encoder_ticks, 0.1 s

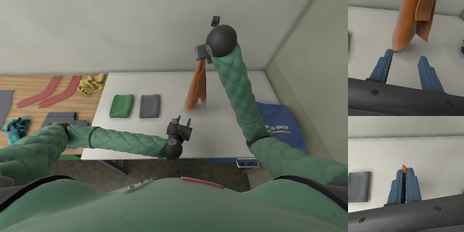R joints 30 19 -26 135 10 -112 22, 684 -138 1289, 71 0 -70, 16 -98 15, 4. L joints 40 33 -97 132 -31 -84 83, 498 -53 1041, 88 -29 -37, -32 -95 0, 44. Torso joints 931. Base. Head 0 58. Camera 131 0 1675, 52 0 -85, 0 -100 0
2389,2266,1750,3583,2166,777,2299,4,2505,2421,947,3553,1692,1095,2991,44,931,0,0,2048,2048,2708

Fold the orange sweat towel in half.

2375,2235,1772,3581,2141,771,2357,6,2506,2423,949,3557,1694,1094,2989,44,931,0,0,2048,2049,2708
